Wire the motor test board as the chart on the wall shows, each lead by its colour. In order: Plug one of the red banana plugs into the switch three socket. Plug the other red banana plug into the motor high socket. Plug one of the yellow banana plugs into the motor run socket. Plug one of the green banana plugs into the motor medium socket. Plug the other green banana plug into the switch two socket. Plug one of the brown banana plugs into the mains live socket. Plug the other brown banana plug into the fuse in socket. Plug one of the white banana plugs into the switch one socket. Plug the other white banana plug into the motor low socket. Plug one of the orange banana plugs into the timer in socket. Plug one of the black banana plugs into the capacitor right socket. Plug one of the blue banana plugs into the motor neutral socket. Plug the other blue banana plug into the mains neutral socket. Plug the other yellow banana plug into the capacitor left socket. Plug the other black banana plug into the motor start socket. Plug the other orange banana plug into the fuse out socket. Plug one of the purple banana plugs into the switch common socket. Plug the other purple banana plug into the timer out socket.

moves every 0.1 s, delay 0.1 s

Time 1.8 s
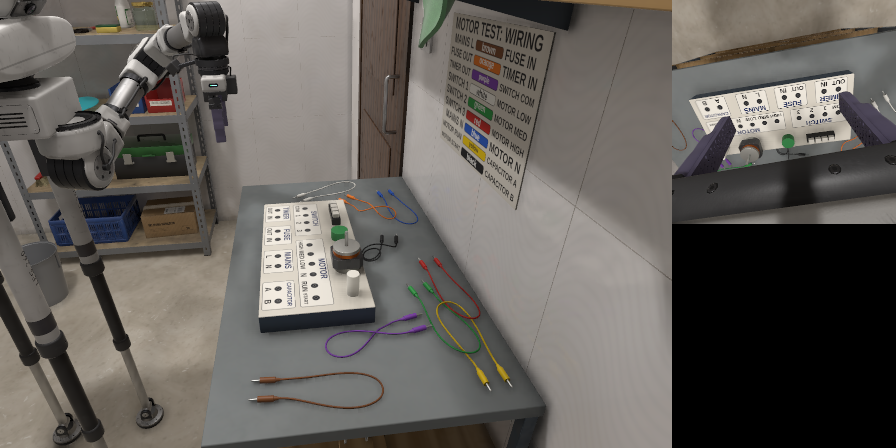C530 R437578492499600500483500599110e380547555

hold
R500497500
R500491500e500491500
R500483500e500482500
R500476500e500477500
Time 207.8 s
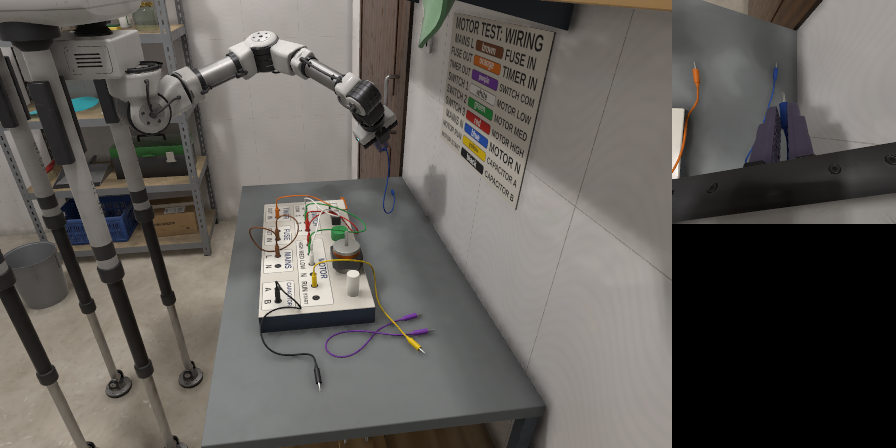C530 R534607545528576559578446532009e453545571

R497491439483488485500e512505485
R497497438484489487500e515508481
R498500437485489488500e517509476
R498500437485489488500e517510474
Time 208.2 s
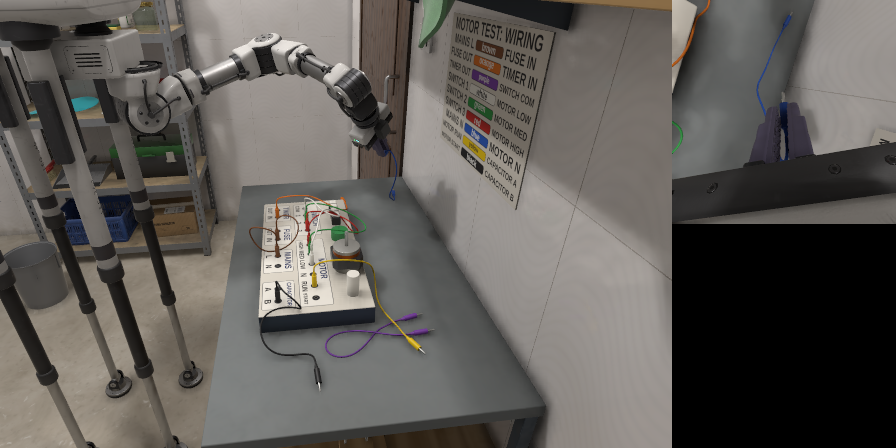C530 R533602519537581545556442559009e458546565

R497501437484489489500e517511472
R495502438484489489500e515511473
R488505442483489490500e513512476
R479508448483488491500e509513484
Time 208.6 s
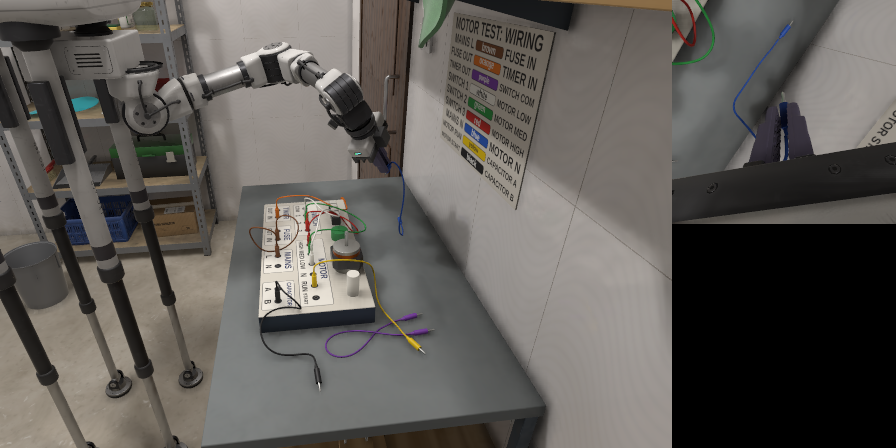C530 R531602492545583533535450579009e465550553

R468512455482488491500e506515492
R460515460481488492500e505518495
R454518464481488493500e504521499
R451520466481488493500e505524494
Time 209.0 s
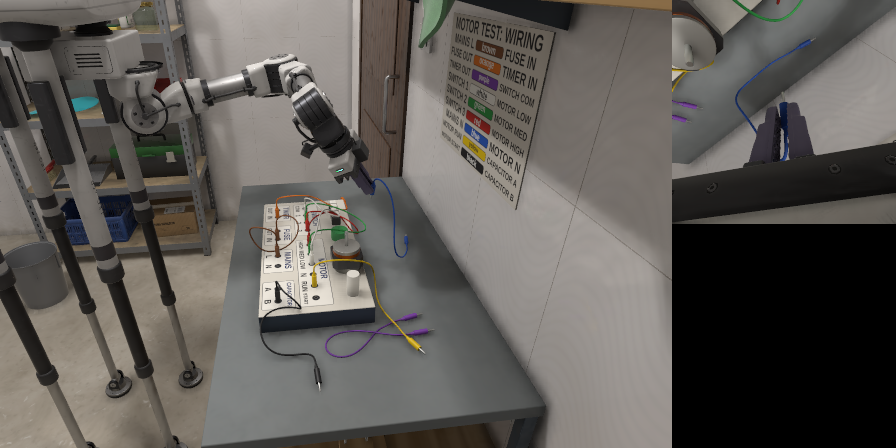C530 R518607472551584520514470594009e468557548

R452522469482489494500e505525491
R457524472484490496500e505524490
R464530478487492497500e505526488
R470535483491495498500
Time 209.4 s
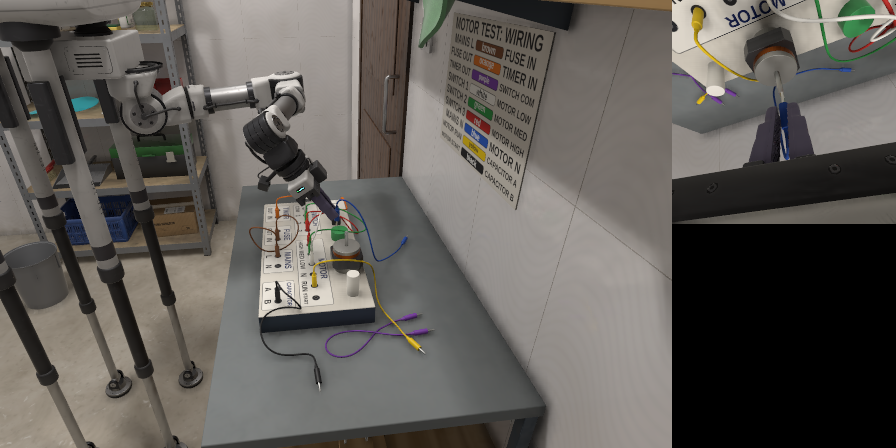C530 R498616458556582506496495600010e470567545

R479537489
R486536494499499500500e501520491
R492530497e501512495
R495522498
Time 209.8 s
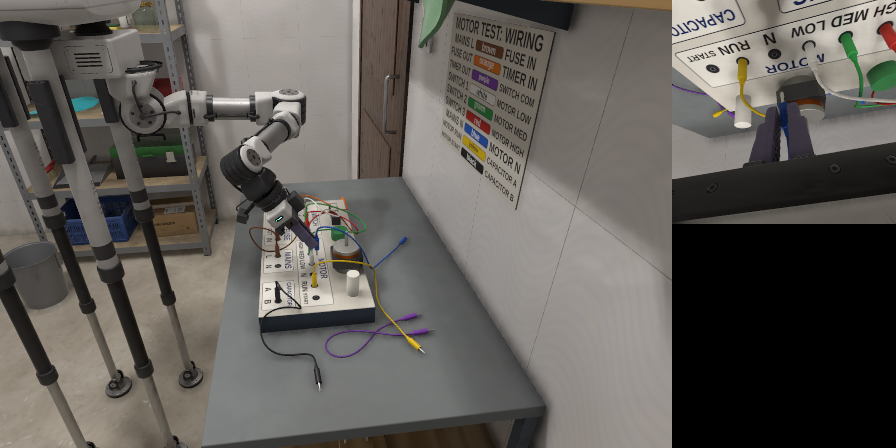C530 R488631453558582503491503600010e471577540

R498513499
R500507500
R500503500
hold
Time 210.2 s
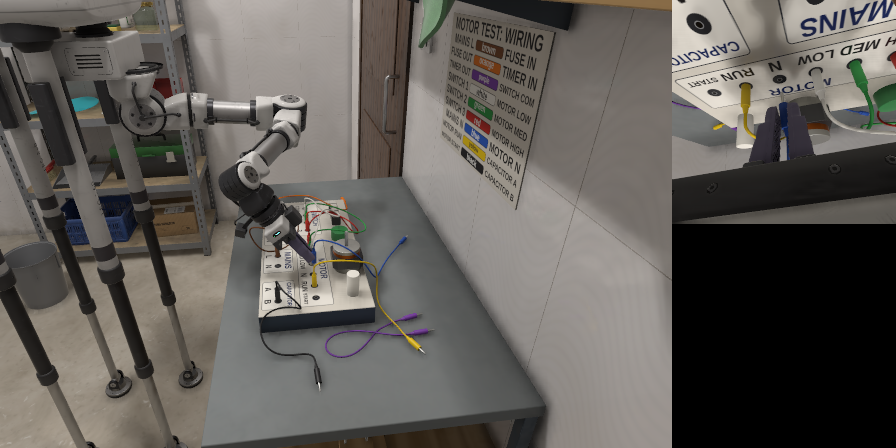C530 R487638453558582503491503600010e471580539

R500500500
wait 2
R499503500501500499500
R498507499502500499500
R498509499502500499500
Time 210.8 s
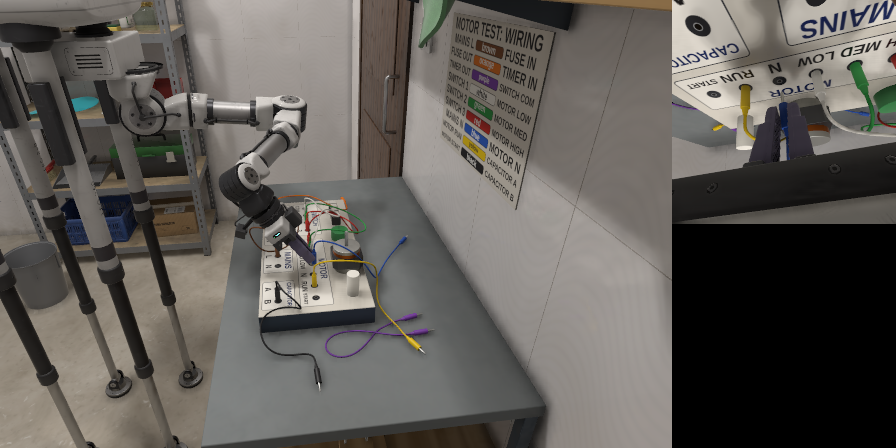C530 R487639453558581503491503600010e471580539

R499509499
R499508500
R500509500
R500510500e500501500
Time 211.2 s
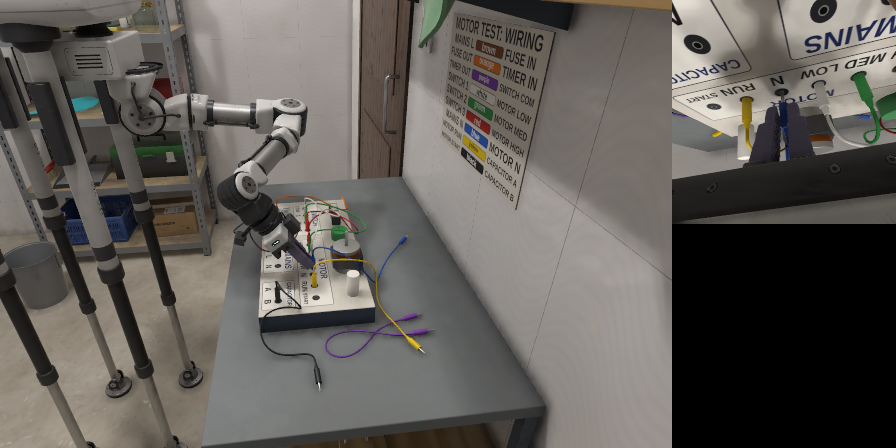C530 R486642452559581504491501600010e471582537

R501513500
R501513500
R500514500
R501513500
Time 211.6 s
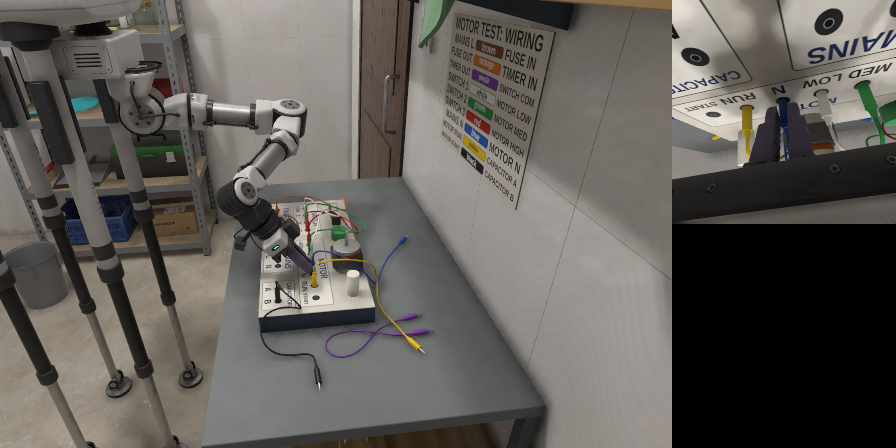C530 R486645452560580504491501600010e471583536

hold
R501510500
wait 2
R501506500
R501503500
R501501500
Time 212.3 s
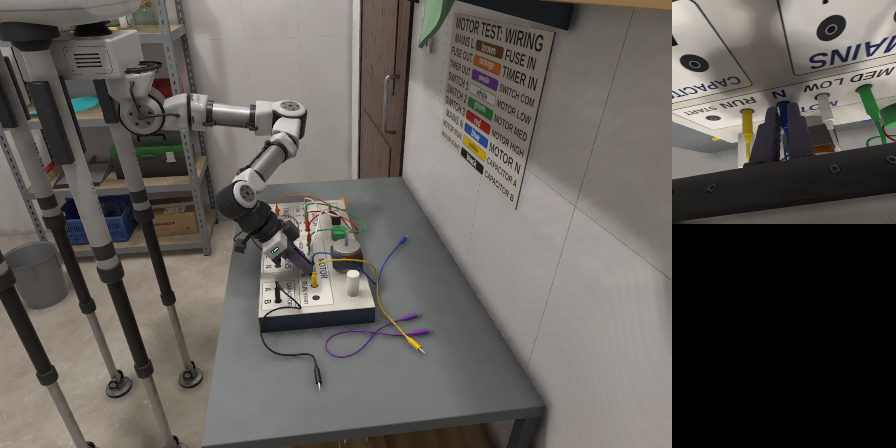C530 R486646452560580505491501600010e471584536

R500500500
R500499500
hold
hold
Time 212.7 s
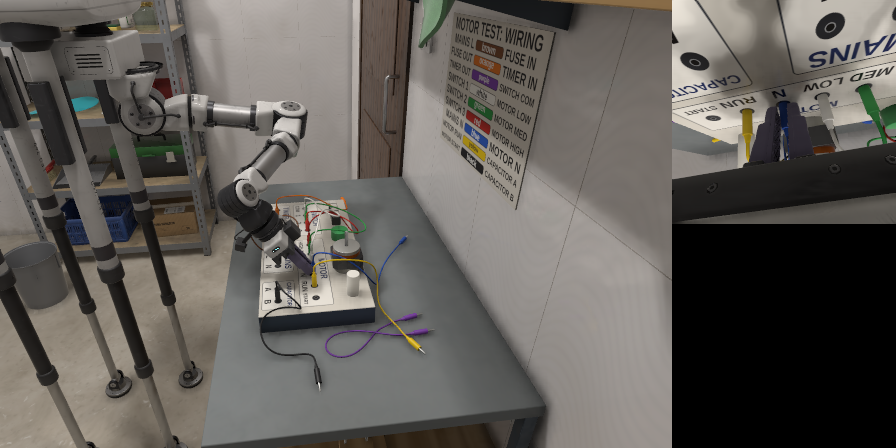C530 R486646452559581504491501600010e471584537

R500499500500500500510
hold
hold
hold
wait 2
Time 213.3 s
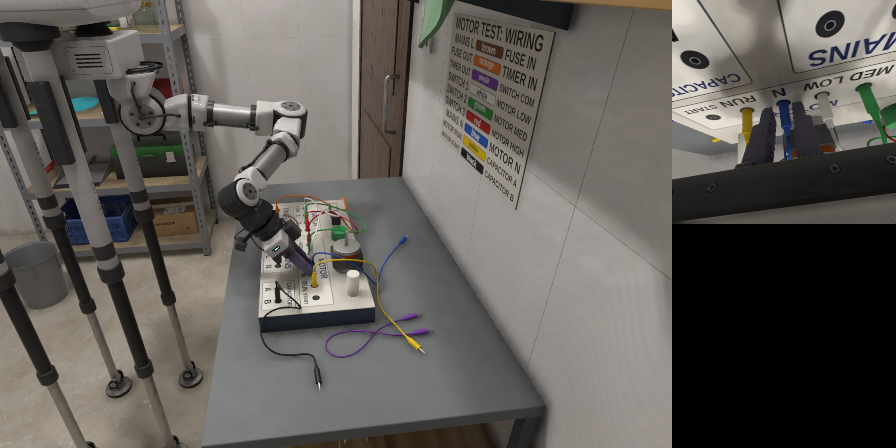C530 R486645452559581504491501600020e471584537

R499499500
R496495500
R490487499
R484478498e502490495
R479471498e504475492
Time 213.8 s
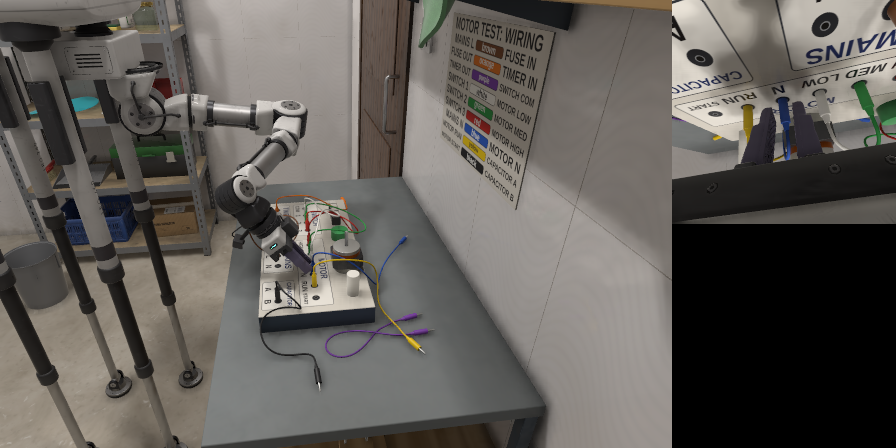C530 R484643452559581504491501600020e471583536

R474465498e505455487
R476463499503502500500e503441487
R482465502506505501500e498441489
R495472508511509502520e495456498
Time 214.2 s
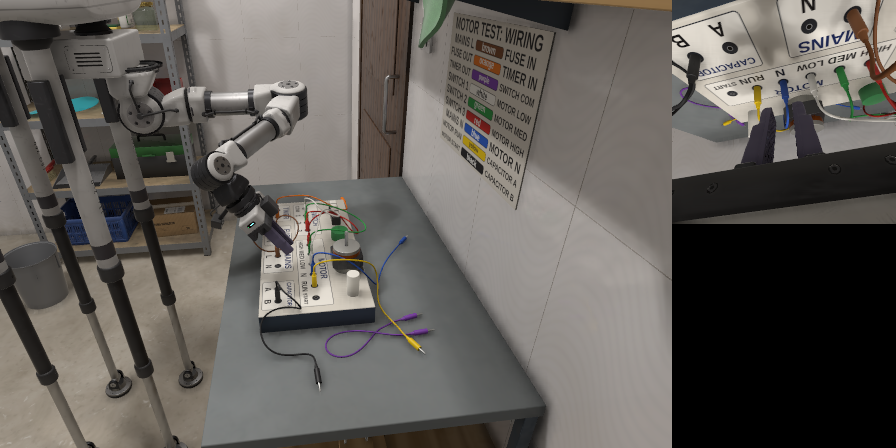C530 R475629452559580505493500600020e472566532

R509480513517513503500e495470506
R522487518521517504500e493475511
R532492523524520505500e492477516
R539496527525521506500e492481517
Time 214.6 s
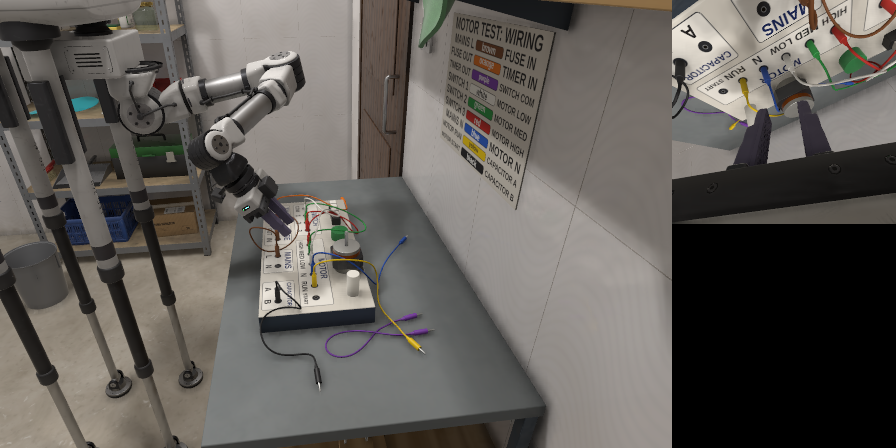C530 R477619457558581512511477597037e470551533

R542499529525521507500e492484516
R544501530525521508500e493487512
R545501530525521509500e493486509
R545500530525521510500e497497509
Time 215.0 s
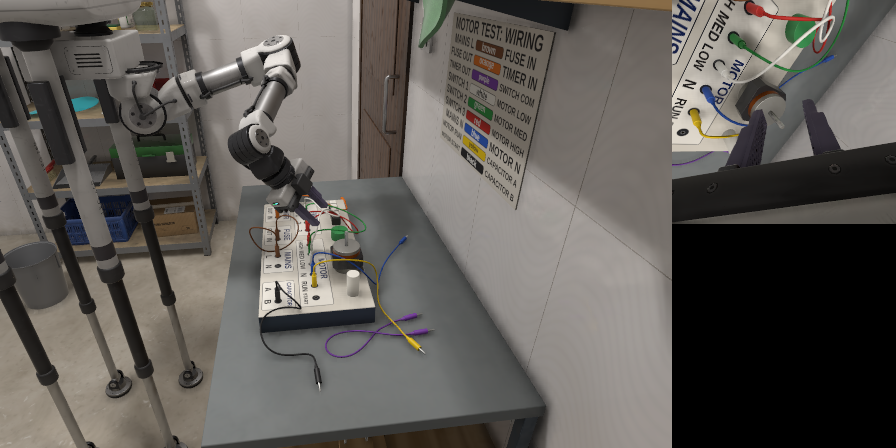C530 R495619469555580524543448574040e467544540

R544500529525521511500e500507509
R544501529524521512500
R545500529524521513500
R544501528524520513500
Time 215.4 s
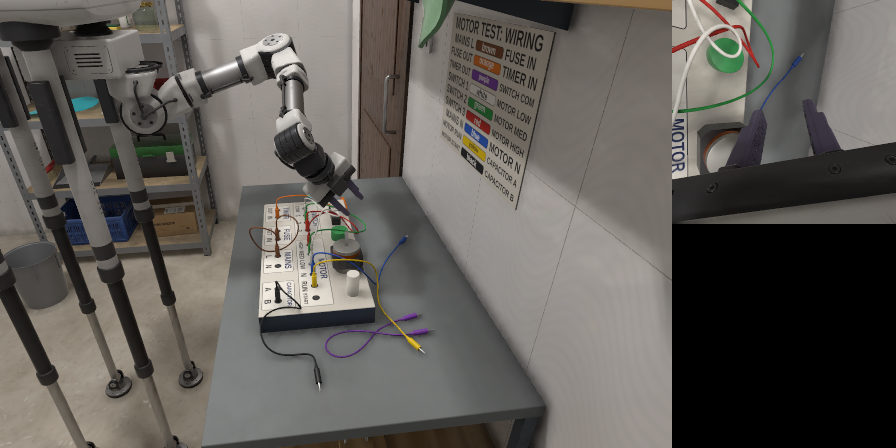C530 R514619481551578536570437535040e466544543

R541505525523520514500e503500489
R536513522523520515500e505504485
R530521518523520516500e507510482
R524530513522519518500e509518479
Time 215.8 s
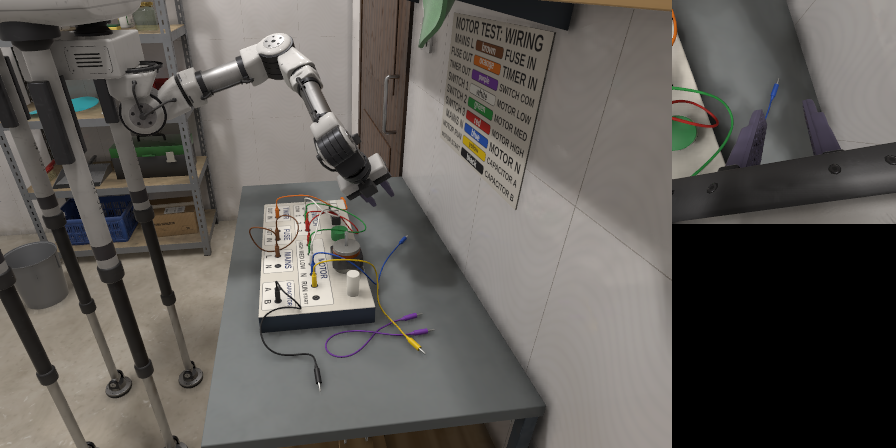C530 R532621493548573548586450492040e467544539

R520537510521518518500e510523476
R515539507519517517500
R512535505517515515500
R509526503513511512500
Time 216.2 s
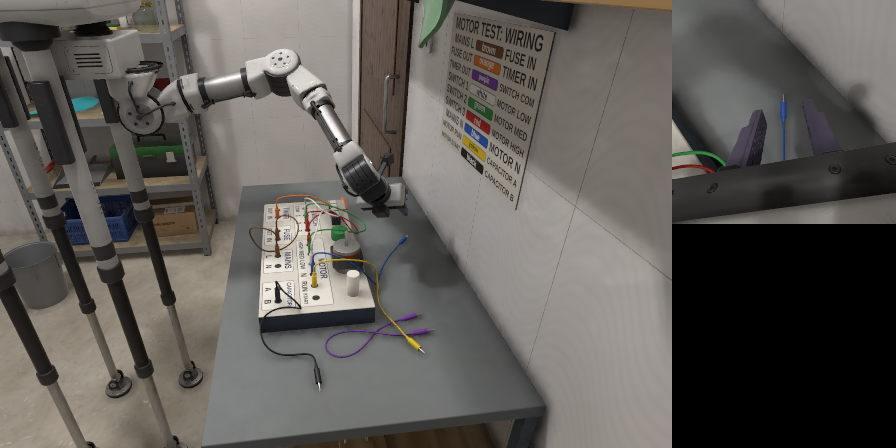C530 R541636498543569559588481457040e471553530

R505518502508507508500
R502510501504504505500
R501504501502502502500
hold
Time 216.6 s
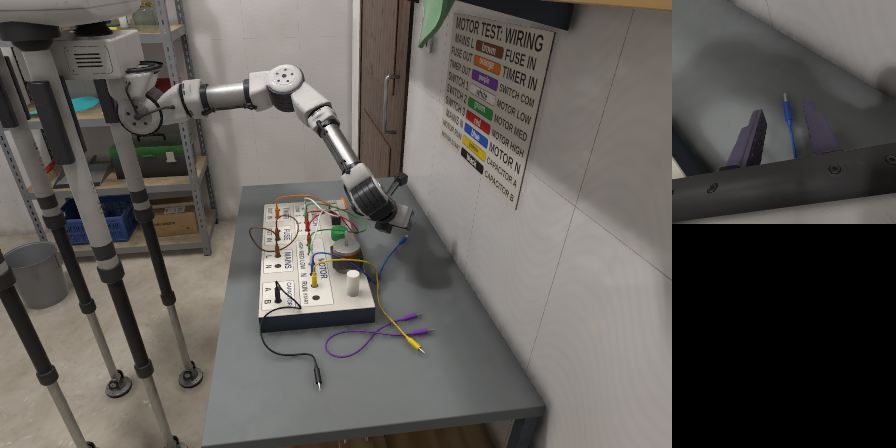C530 R543644499541566563584500446040e472560525

hold
R502506503500500499484e501507502
R504513507e501517508
R505521510
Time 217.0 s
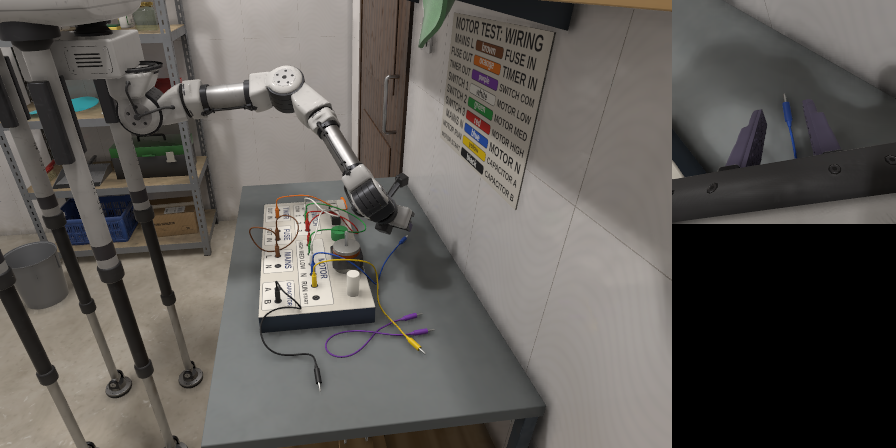C530 R544645499541565563584500445040e473561525

R506524512501500499500
R506523509
R504519506
R502512503
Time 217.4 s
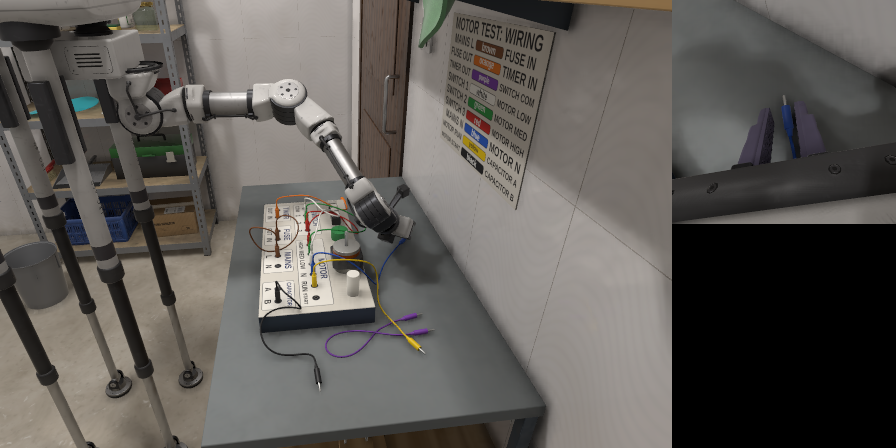C530 R546654504542564564584500445024e473570526

R500507501
hold
R500501500
R500500500500500500476
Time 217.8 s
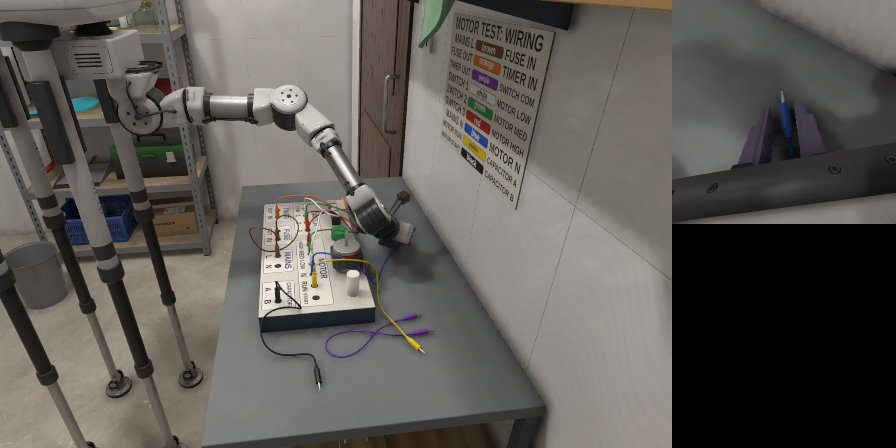C530 R547658504542564564584500445024e473572526

hold
hold
hold
hold
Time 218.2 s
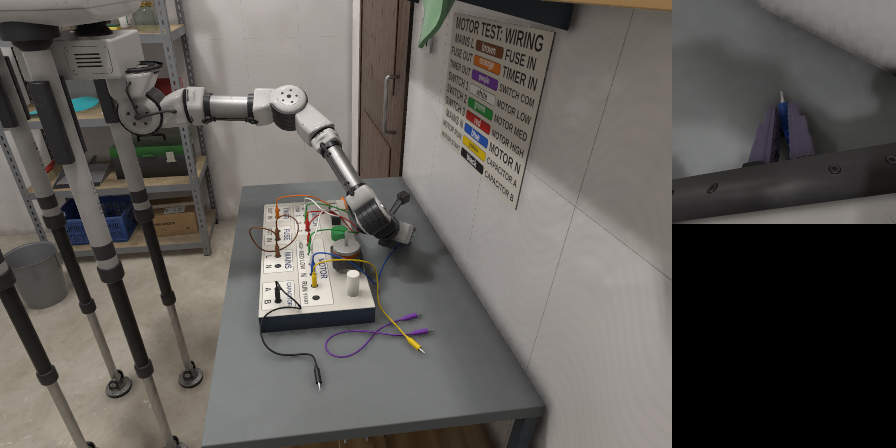C530 R547658504542564564584500445010e473572526

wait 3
R500497500
R500492500
R500485500
R500478499e499484504
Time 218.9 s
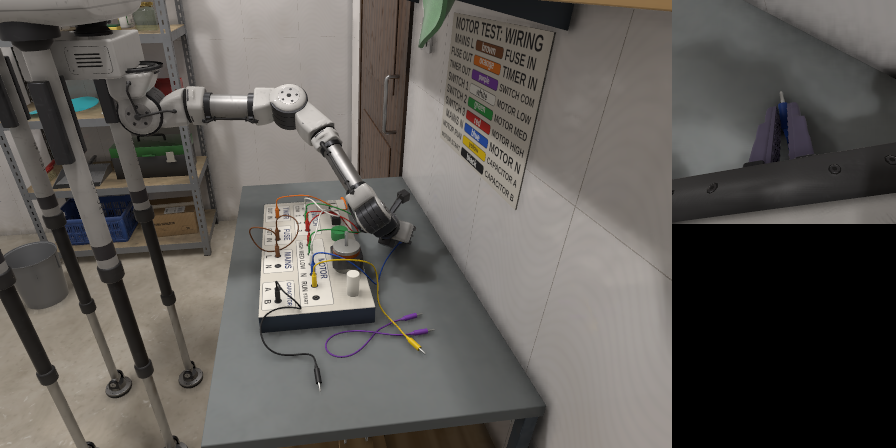C530 R547656504542564564584500445010e473571526

R498470497497497497500e499477504
R496462494494494493500
R494456490490490488500
R492453486487486485500
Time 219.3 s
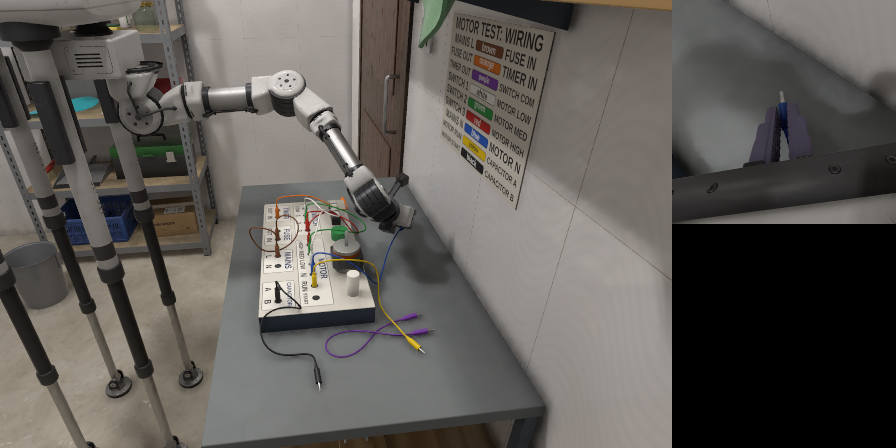C530 R546644503543565563586493449010e472562529

R491450483484483483500e495474508
R490448481483481481500e493472507
R489447480482480480500e493474505
R489448479481480480500e493477505
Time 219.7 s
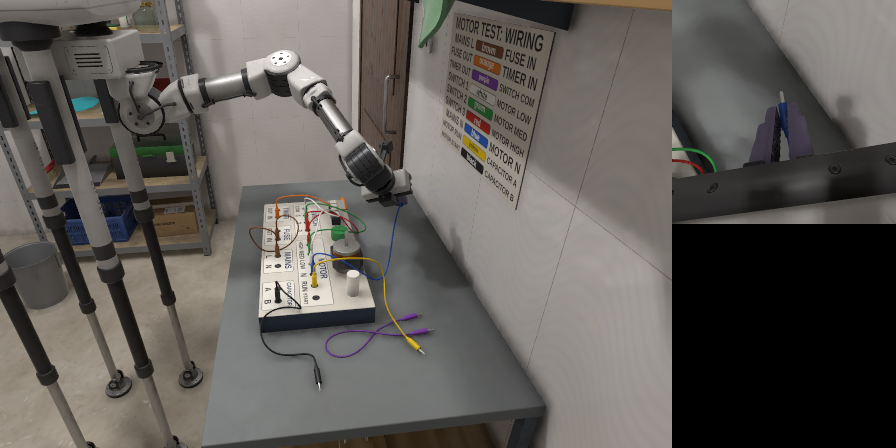C530 R542623496546568558589462475010e470551533

R488450478480480481500e493478503
R487452477480480482500
R483456474480479483500
R479462470480479483500
